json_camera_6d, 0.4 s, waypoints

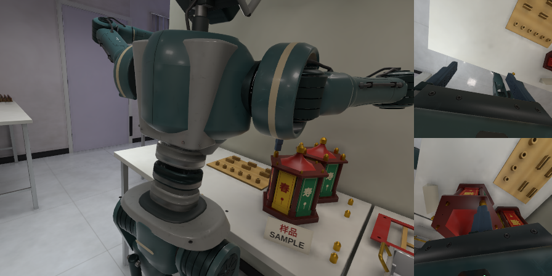R 276 37 841, -9 95 30, 0 -30 95, 0. L -143 -219 1027, -8 96 28, 81 22 -54, 110. Base. Camera 463, 9 -96 -27
{"right": {"position": [0.276, 0.037, 0.841], "rotation": [-0.996, -0.082, -0.030, -0.003, -0.303, 0.953], "gripper": 0.000}, "left": {"position": [-0.143, -0.219, 1.027], "rotation": [0.582, -0.183, 0.792, 0.809, 0.221, -0.544], "gripper": 0.110}, "base": [0.000, 0.000, 0.000]}

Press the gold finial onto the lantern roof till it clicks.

{"right": {"position": [0.268, 0.016, 0.830], "rotation": [-0.995, -0.086, -0.044, -0.018, -0.282, 0.959], "gripper": 0.039}, "left": {"position": [-0.141, -0.219, 1.028], "rotation": [0.582, -0.180, 0.793, 0.809, 0.222, -0.544], "gripper": 0.110}, "base": [0.000, 0.000, 0.000]}
